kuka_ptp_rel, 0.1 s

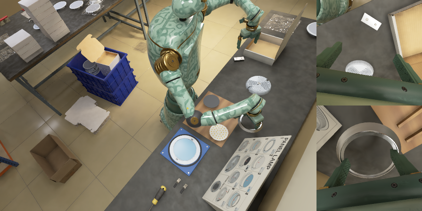R joints 51 34 -41 91 94 -119 27, 537 -232 87, 13 12 -98, -74 67 -1, 86. L joints 80 64 -74 124 123 -116 48, 394 280 183, 1 0 -100, 76 65 1, 110. Torso joints 347. Base. Camera 418 -836 1087, -36 43 -83, 89 42 -17

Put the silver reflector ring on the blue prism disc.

R: PTP_REL {A1 -2.18, A2 4.57, A3 0.99, A4 5.52, A5 3.08, A6 0.12, A7 -0.17}
R: GRIP(95.1)
L: PTP_REL {A1 0.05, A2 -0.02, A3 -0.02, A4 0.08, A5 0.03, A6 -0.04, A7 0.11}
